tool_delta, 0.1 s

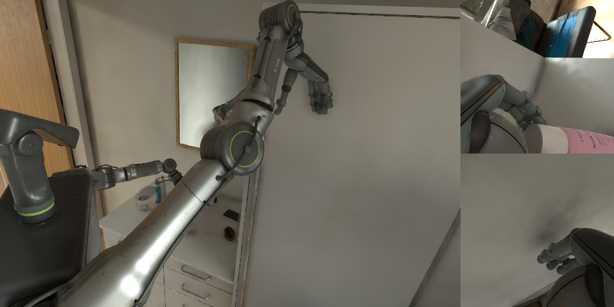R 209 180 739, 0 100 0, 92 0 40, 114, tips 18 -13 147, 25 124 148, 5 125 149, -15 125 145, -33 123 122. L -166 869 1196, 30 93 23, -61 0 79, 37, tips 18 -29 147, 28 -84 149, 7 -83 148, -12 -51 67, -26 -49 60. Camera 1058, 3 41 91, 100 -7 0

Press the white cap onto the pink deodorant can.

R501501500500500500500 L496500491500500500485t505461485i498520495m499518493r500500500l501501501
